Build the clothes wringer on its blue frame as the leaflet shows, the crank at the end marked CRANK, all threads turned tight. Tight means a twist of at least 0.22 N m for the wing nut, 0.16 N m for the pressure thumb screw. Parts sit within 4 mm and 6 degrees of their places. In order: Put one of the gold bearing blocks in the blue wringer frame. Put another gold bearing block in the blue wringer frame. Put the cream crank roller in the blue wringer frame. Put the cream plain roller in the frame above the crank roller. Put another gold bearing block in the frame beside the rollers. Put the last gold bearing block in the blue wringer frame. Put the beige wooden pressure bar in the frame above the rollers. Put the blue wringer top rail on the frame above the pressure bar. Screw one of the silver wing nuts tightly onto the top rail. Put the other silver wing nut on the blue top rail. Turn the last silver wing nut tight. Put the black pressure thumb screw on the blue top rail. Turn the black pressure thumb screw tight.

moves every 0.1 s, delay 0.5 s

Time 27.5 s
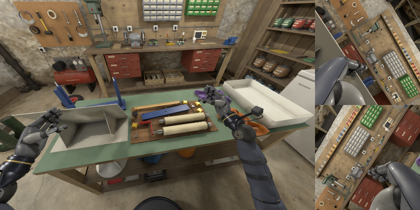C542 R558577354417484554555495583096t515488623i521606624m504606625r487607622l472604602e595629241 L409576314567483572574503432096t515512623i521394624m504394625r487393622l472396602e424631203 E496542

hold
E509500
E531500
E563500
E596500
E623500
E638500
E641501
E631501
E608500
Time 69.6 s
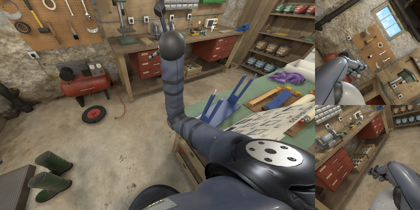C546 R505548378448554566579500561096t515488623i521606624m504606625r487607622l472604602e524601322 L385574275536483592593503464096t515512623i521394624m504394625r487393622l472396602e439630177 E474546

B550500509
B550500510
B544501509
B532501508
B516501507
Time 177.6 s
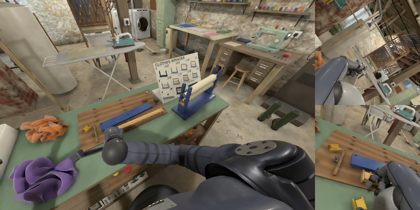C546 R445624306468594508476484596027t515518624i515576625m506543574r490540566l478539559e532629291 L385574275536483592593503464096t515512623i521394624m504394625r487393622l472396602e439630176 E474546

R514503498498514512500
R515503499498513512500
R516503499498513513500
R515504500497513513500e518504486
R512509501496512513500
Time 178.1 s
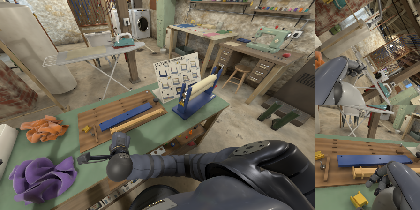C546 R450626304452586517506484599027t515518624i515576625m506543574r490540566l478539559e538633282 L385574275536483592593503464096t515512623i521394624m504394625r487393622l472396602e439630176 E474546

R507514503497512512500
R499518505498509508500
R492518506499505504500
R493512504499502502500
hold
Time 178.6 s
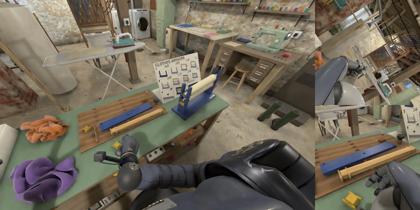C546 R457628304438574525532494595027t515518624i515576625m506543574r490540566l478539559e547636273 L385575275536483592593503464096t515512623i521394624m504394625r487393622l472396602e439630176 E474546

hold
hold
hold
R493507504
R487514507
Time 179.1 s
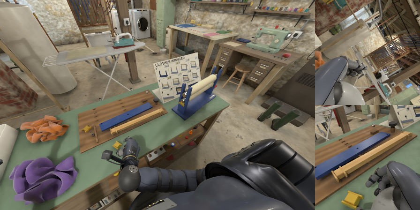C546 R455634306434569530541500591027t515518624i515576625m506543574r490540566l478539559e549637269 L385575275536483592593503464096t515512623i521394624m504394625r487393622l472396602e439630176 E474546

R487514506e494500506
R489512505500499500500t500504500i500496500
R490511505t500511500i500489500
R492510504t500504500i500496500l501500500
R495507502i500498500
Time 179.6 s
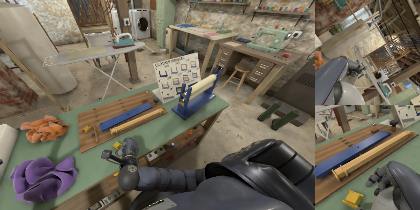C546 R452637308434569530541500591027t515518624i515576625m506543574r490540566l478539559e547637270 L385575275536483592593503464096t515512623i521394624m504394625r487393622l472396602e439630176 E474546

Rt500501499i500496499
Rt501510498i501488497m500500498r500500498l500500499
Rt501517496i502481495m500500497r500500497l500500497
Rt502519495i503481494m500500497l501500497
Rm500500497r500500497
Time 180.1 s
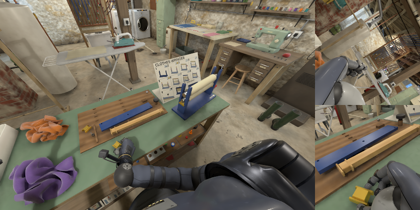C546 R447643310434569529540500592018t515523624i515570625m506543574r490540566l479539559e545636271 L385574275536483592593503464096t515512623i521394624m504394625r487393622l472396602e439630176 E474546

Rt502519495m500500497r500500497l501501498
Rm500500497l500500498
R500498500m500500497r500500497l500500498
R500488500m500500497r500500497l500500498
R501477501
R505468505m500500497r500501497l500501498e493498507
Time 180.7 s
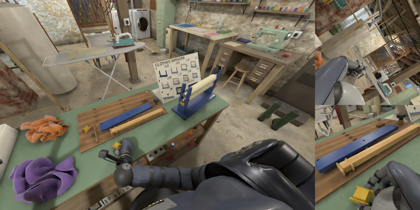C546 R447643310434569529540500592015t515525624i516567625m506543570r490540563l479539556e545636271 L385574275536483592593503464096t515512623i521394624m504394625r487393622l472396602e439630176 E474546

R509462511500499501500e496497513
R517462521500497502500e505497519
R524466529499495503500t503519495m500501498r500501499l500501499e514496523
R528470534499495503500e522495525
R530473536500495503500e527492526
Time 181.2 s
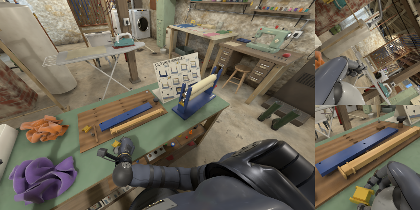C546 R448637310434570529540500592015t514525624i516567625m506544566r490540559l479540553e543636272 L385574275536483592593503464096t515512623i521394624m504394625r487393622l472396602e439630176 E474546

R532476536500495503500m500501500r499501499e530491525
R533476536500496503500e530489524
R533475534500497503500e529487523
R534474532500497502500
R535473531500498501500
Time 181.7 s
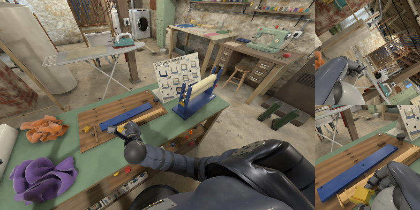C546 R459618324429567523534503594015t515525624i516567625m506544563r490541557l478541551e551633285 L385574275536483592593503464096t515512623i521394624m504394625r487393622l472396602e439630176 E474546

R535472529
R535471527
R535470526500501501500e522481518
R537471524500502500500
R539472522500504500500
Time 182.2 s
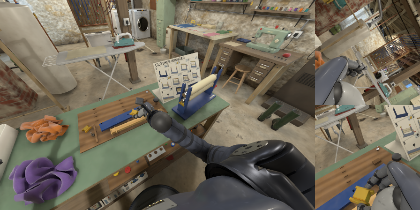C546 R477605342425564518526504596015t515526624i516567625m506545563r490542556l478541551e567626297 L385574275536483592593503464096t515512623i521394624m504394625r487393622l472396602e439630176 E474546

R541473520500506500500
R542474518500508499500
R543476515500511498500
R545478512501513498500
R547480509501515499500e520486502
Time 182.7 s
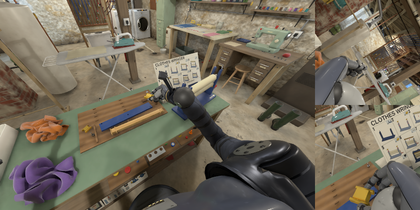C546 R496589357425563519528505596015t515526624i516567625m506545563r490542556l478541551e578617305 L385574275536483592593503464096t515512623i521394624m504394625r487393622l472396602e439630176 E474546

R547482508501516499500t504519495i502482495r500501500e520486500
R547485507501517498500
R545490506501517498500
R534500504501513498500
R522508503501509498500
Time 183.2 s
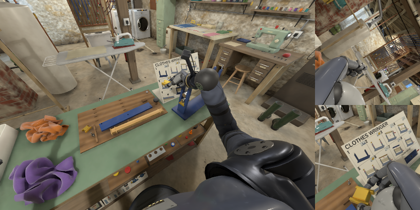C546 R520576365431565533546503589015t515526624i516567625m506545563r490542556l478541551e588609308 L385575275536483592593503464096t515512623i521394624m504394625r487393622l472396602e439630176 E474546

R511508502
hold
hold
hold
R498504499500500499500
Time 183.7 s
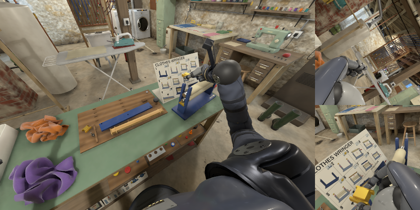C546 R543572369444565551568500573015t516526624i515567625m506545563r490543556l478541551e595607304 L385574275536483592593503464096t515512623i521394624m504394625r487393622l472396602e439630176 E474546

R498509499500500497500
R498515499t501518495i503481494
R499519500
R500519500
R501517500
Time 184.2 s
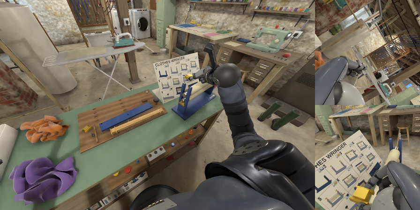C546 R545573370446566553570500572015t516526624i515567625m506545563r490543556l478541551e595607303 L385574275536483592593503464096t515512623i521394624m504394625r487393622l472396602e439630176 E474546

R500515500
R500515499e502506487
R500518499e503507483
R500522500e501509481
R500520500e500508483
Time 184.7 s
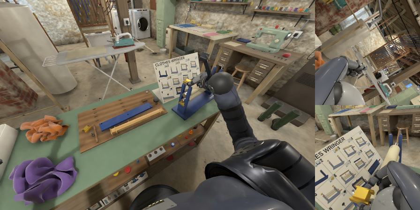C546 R544582370448567553570498572015t515526624i515567625m506545563r490543556l478541551e595613295 L385574275536483592593503464096t515512623i521394624m504394625r487393622l472396602e439630176 E474546

R500514499e500506487
R500507499
hold
hold
hold
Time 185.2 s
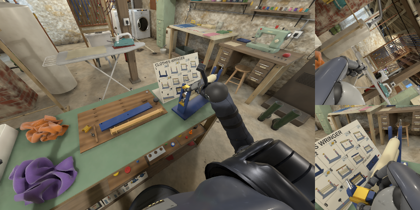C546 R544593370448567552570498572015t515526624i515567625m506545563r490543556l478541551e596617287 L385574275536483592593503464096t515512623i521394624m504394625r487393622l472396602e439630176 E474546

R499500500t501509498i501490498
Rt500499500i500499500
Rt500498500i500501500
Rt500497500i500503500
Rt500497500i500504500
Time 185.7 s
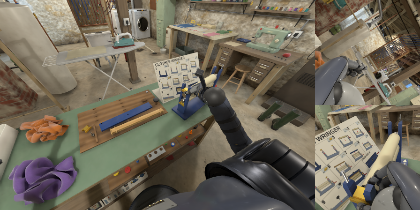C546 R544595370448567553570498572015t515526624i515567625m506545563r490543556l478541551e596618285 L385574275536483592593503464096t515512623i521394624m504394625r487393622l472396602e439630176 E474546

R501498500t500495500i500507500m500499503r500499502l500499501
R503489497i500508500m500498507r500498504l500499504
R504479495i500507500m500498507r500499503l500499503
R502469494499499500500t500496500i500504500m500499507r500499507l501499506
R498463495499497500500i500501500m500500505r500499505e503480531
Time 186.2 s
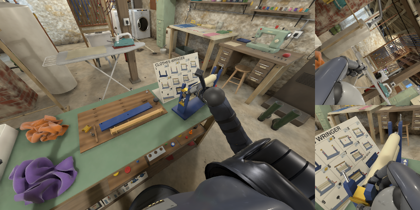C546 R544595370448567553570498572019t515523624i515569625m506545563r490543556l478541551e596618285 L385574275536483592593503464096t515512623i521394624m504394625r487393622l472396602e439630176 E474546

R487458499499492499500r500499505l501499504e501472540
R476459502499488499500r500500502e496469545
R464471502498484500500l500500501
R454485501498482500500r500500501
R450498499499482500500
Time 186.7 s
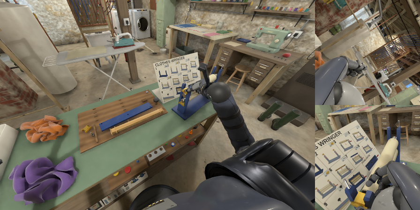C546 R545585368447567552569498572027t515518624i515578625m506543571r490541562l478540556e597612294 L385574275536483592593503464096t515512623i521394624m504394625r487393622l472396602e439630176 E474546

R449508497499482501500m500500501
R449515496499483502500
R449518495500483502500
R449520494500484501500
R450521494500484501500
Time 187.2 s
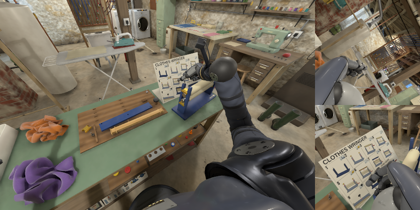C546 R527570367437569535548500588029t515516624i515578625m506543574r490540566l478539559e590602313 L385574275536483592593503464096t515512623i521394624m504394625r487393622l472396602e439630176 E474546

R451522494500484501500
R451522494499485502500
R451523494499485502500
R451523494500485501500
R451523493500486501500
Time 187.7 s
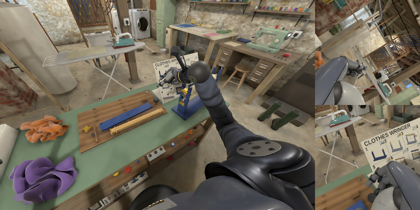C546 R499579364429569513519501598029t515516624i515578625m506543575r490540566l478539559e577608316 L385574275536483592593503464096t515512623i521394624m504394625r487393622l472396602e439630176 E474546

R451523493500486502500
R451524494500486502500
R452525494500486502500
R452525493500486501500
R451525493500486501500
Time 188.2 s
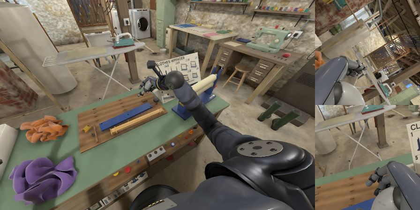C546 R473590360427568491490502599029t515516624i515578625m506543575r490540566l478539559e564613316 L385574275536483592593503464096t515512623i521394624m504394625r487393622l472396602e439630176 E474546

R451525493500487502500
R451525493500487502500
R452526492500487501500e469493503
R452527492500488501500e472486508
R453527492501489502500e469486505
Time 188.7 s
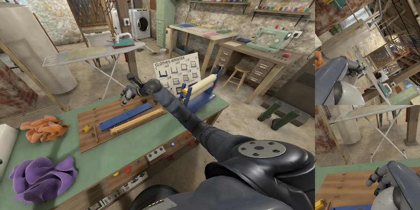C546 R446603355431567471464503593029t515516624i515578625m506543575r490540566l478539559e549614316 L385574275536483592593503464096t515512623i521394624m504394625r487393622l472396602e439630176 E474546

R454528491501490502500
R456530488500491501500
R460530487500492501500
R469525488500494501500e471491493
R480520489e483493497
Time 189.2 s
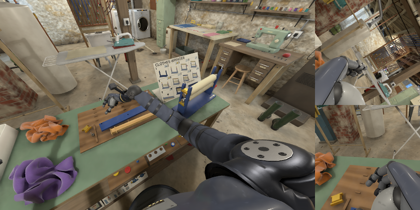C546 R421616351439565455442502581029t515516624i515578625m506543575r490540566l478539559e532609319 L385574275536483592593503464096t515512623i521394624m504394625r487393622l472396602e439630176 E474546

R491512494501500500500e493497498
hold
hold
hold
R495508495e498499499
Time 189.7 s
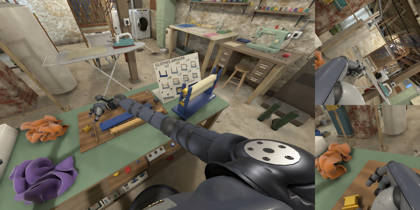C546 R401630345446564446430501571029t515516624i515578625m506543575r490540566l478539559e515603316 L385574275536483592593503464096t515512623i521394624m504394625r487393622l472396602e439630176 E474546

R491515491e495498499
R490515491e494497499
R492513492t500504500i500496500e495497499
R492511492t500512500i500488500e495496499
R493511493i500488500e494496499
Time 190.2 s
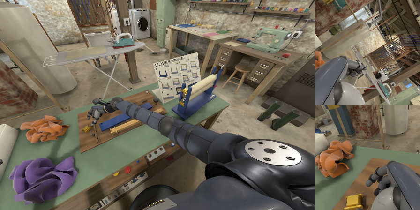C546 R399633344445565447430500572029t515516624i515578625m506543575r490540566l478539559e514603315 L385575275536483592593503464096t515512623i521394624m504394625r487393622l472396602e439630176 E474546

R496506496500500501500t500504500i500495500e497497499
Rt500503499i500496498m500500499r500500499
R500502501t501510497i502489496m500500497r500500497l500501498
Rt501517495i502482494l501500497
Ri502484496m500500497r500500497l501501497
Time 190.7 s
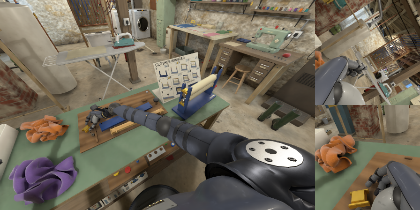C546 R394640339445565447430500572020t515522624i515571626m506543575r490540566l478539559e510601315 L385574275536483592593503464096t515512623i521394624m504394625r487393622l472396602e439630176 E474546

R500500500499500500500t501518496i502483496m500500497r500500497l501501498
R501500500m500500497l500500498
Rt500515497i502487497m500500497r500500497l500500498
R500499500t500507499i501493499m500500497l500500498
R500489500i501494499m500500497r500501497l500501498e504495508
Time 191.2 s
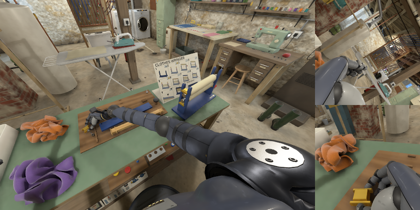C546 R394641338445564447431499572015t516525624i515567624m507543572r490540563l479539557e510601315 L385575275536483592593503464096t515512623i521394624m504394625r487393622l472396602e439630177 E474546

R501477501m500500497r500501497l500501498e509489515
R509465503500503502500t501508498i501492498m500500497l500501498e521489522
R518460505501505503500r500501498e533493522
R530460509501508505500t501510497i501490497m500501498l500501499e542500519
R537462511500511506500t501512497i501488497r500501499e547508512
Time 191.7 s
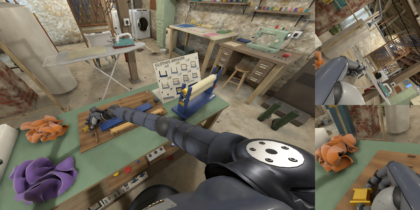C546 R394641338445564447431500572015t515525624i515568625m507543567r490540560l479540553e511601316 L385575275536483592593503464096t515512623i521394624m504394625r487393622l472396602e439630176 E474546

R542467513500512507500t502514496i502487496r499502499e547517503
R544469513500512508500t502516496i502485496m500501499
R545471514500513508500t502518495i503483495
R546473514500514509500
R546475514499514509500t502520495i503482495
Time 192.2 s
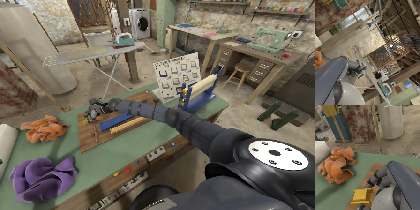C546 R403622342437562454438495579016t515525624i515567625m507544564r490542556l478542551e530599326 L385575275536483592593503464096t515512623i521394624m504394625r487393622l472396602e439630176 E474546

R546476515498514508500
R547476515498514507500
R547477515498515507500
R547478515497515506500e527508485
R547479515497516506500e525505487
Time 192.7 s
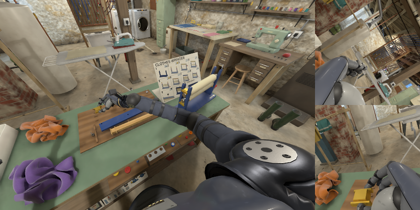C546 R427606350419551473461487591015t515525624i516567625m507545562r489543556l478542551e552609321 L385574275536483592593503464096t515512623i521394624m504394625r487393622l472396602e439630176 E474546

R547479515496516506500
R547480515495516505500
R547480515495517504500
R548480515495518504500
R548481515495518504500e514498495
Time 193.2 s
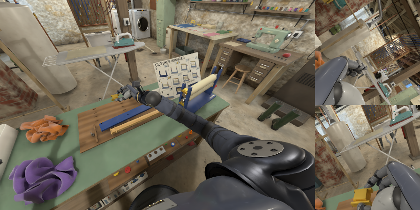C546 R452592359408540495489487599015t514526624i516567625m507545562r489543556l478542551e568614313 L385574275536483592593503464096t515512623i521394624m504394625r487393622l472396602e439630176 E474546

R547482516494518504500e513495498
R547482516493518503500
R547482516493518502500t503519495i502481494
R548483516493517502500
R548484516493517502500e510489506
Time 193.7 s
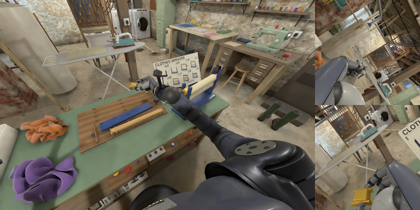C546 R478581368408532522522496598015t514526624i516567625m507545562r489543556l478542551e577615308 L385574275536483592593503464096t515512623i521394624m504394625r487393622l472396602e439630176 E474546

R548485516494517501500e511487507
R549486517494516501500e511487507
R549488518494515500500e512487505
R549489518494514499500e513486504
R549490518495512499500e515486502
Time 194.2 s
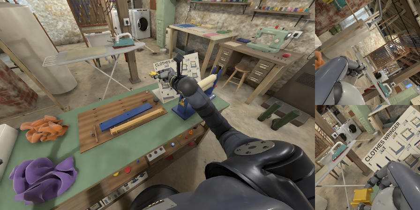C546 R504571377418531547552508585015t515526624i515567625m507545562r489543556l478542551e583611310 L385575275536483592593503464096t515512623i521394624m504394625r487393622l472396602e439630176 E474546

R550492518495511498500e516487501
R550494519496510497500e516487499
R550495519496509497500e516488497
R550497519497508496500e516488495
R549499520497507496500e516489494
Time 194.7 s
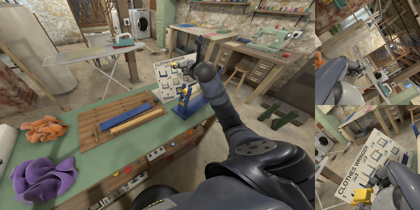C546 R531564387433537565573516566015t515526624i515567625m507545562r489543556l478542551e590603312 L385575275536483592593503464096t515512623i521394624m504394625r487393622l472396602e439630176 E474546

R550502520497505495500e516490493
R550503520498504494500e515491493
R549505520498503494500e513491493
R549505521498502493500e512490494
R549507521498502493500e510490496
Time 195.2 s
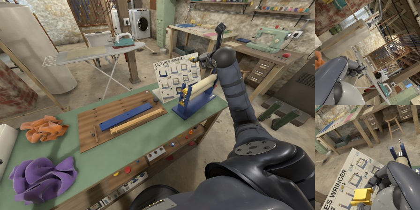C546 R559562397447545572584516552015t515526624i515567625m507545562r489543556l478542551e599597310 L385574275536483592593503464096t515512623i521394624m504394625r487393622l472396602e439630176 E474546

R548509521499503493500e509490497
R546511522499502494500
R542513522499502494500
R530515519499502495500
R516516514
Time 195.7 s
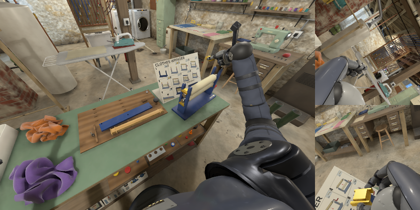C546 R586565409456554572588509547015t515526624i515567625m507545562r489543556l478542551e606591307 L385574275536483592593503464096t515512623i521394624m504394625r487393622l472396602e439630176 E474546

R506509508500501498500
hold
hold
R499500499
R499501500501500500500
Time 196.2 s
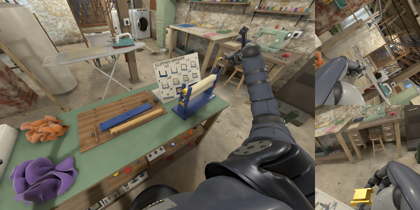C546 R607572420464560571590501544015t515526624i515567625m507545562r489543556l478542551e607588307 L385575275536483592593503464096t515512623i521394624m504394625r487393622l472396602e439630176 E474546

R499502500503498501500
R499504499505496502500
R500504498506496502500
R501505499505497501500
R501512499503498500500
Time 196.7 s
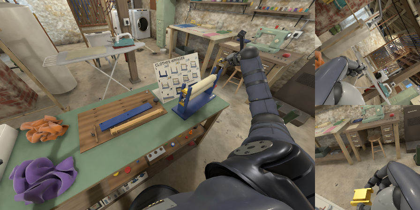C546 R608574421465560572590500544015t515526624i515567625m507545562r489543556l478542551e607588307 L385575275536483592593503464096t515512623i521394624m504394625r487393622l472396602e439630176 E474546

R500518500
R500519500e499509494
R500517500t501519494e500507494
R500514499
R499515499
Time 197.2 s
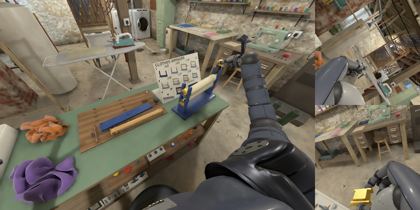C546 R608576421460554574587498549015t515526624i515567625m507545562r489543556l478542551e606594303 L385575275536483592593503464096t515512623i521394624m504394625r487393622l472396602e439630176 E474546

R499519500
R500521500
R500519500
R500514500
R500506499
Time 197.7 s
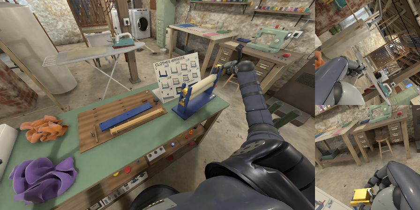C546 R608586421460553574587498549015t515526624i515567625m507545562r489543556l478542551e605598301 L385574275536483592593503464096t515512623i521394624m504394625r487393622l472396602e438630176 E474546

R499502499
hold
hold
Rt499514496i502485496
R500501500500499500500t500505499i501495499
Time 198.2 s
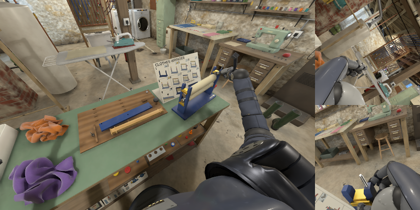C546 R608595421459553574587498549015t515526624i515567625m507545562r489543556l478542551e604602299 L385574275536483592593503464096t515512623i521394624m504394625r487393622l472396602e438630176 E474546

Rt500499500i500501500
R500501500500500500500t500497500i500502500
Rt499496500i500502500
R500500499t499495500i500503500
R503497492t497493501i500504500m500499505r500498504l501498503
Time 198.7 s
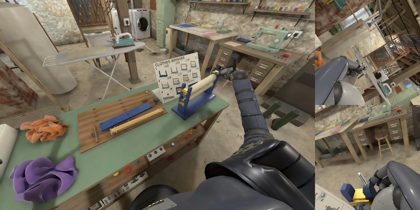C546 R608595421459553574587498549015t516527624i515568625m507545562r489543556l478542551e604602299 L385574275536483592593503464096t515512623i521394624m504394625r487393622l472396602e439630176 E474546

R507495485t497492501m500498507r500499504l500499503
R508494482t496492501m500499508r500498507l500499504
R506494483t499498500m500500506r500500504l500499502
R503496490t500501500i501500500m500500505r500500504l501498504
Rr500500502
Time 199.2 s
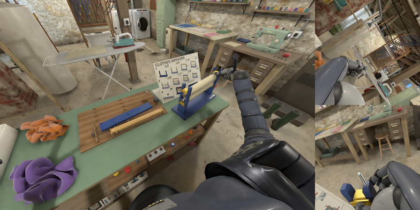C546 R608595421459553574587498550019t518524624i514572625m507545562r489543556l478542551e604603298 L385574275536483592593503464096t515512623i521394624m504394625r487393622l472396602e439630176 E474546

Rr500500502l501499503
Rr500500502
Rl500500501
Rt500497501i500505501m499500505r500499502l500500501
Rt500488501i501515501m499503521r500497512l501498505
